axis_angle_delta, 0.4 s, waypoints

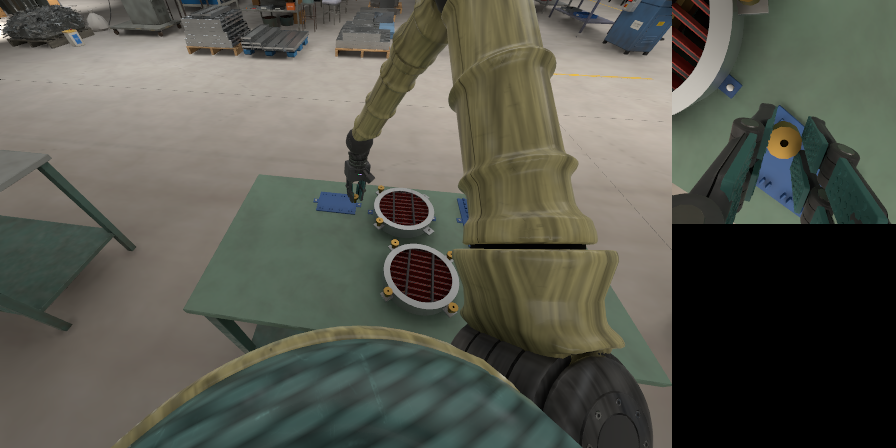R 747 -397 119, 0 0 -100, 13 99 0, 24. Base. Camera 122 -33 776, 60 -27 -76, -41 -91 0

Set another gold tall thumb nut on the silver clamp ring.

position: -10.4 -10.1 0.1; rotation: 0.01 0.00 1.00 27.5; gripper: 0.0
base: 0.0 0.0 0.0
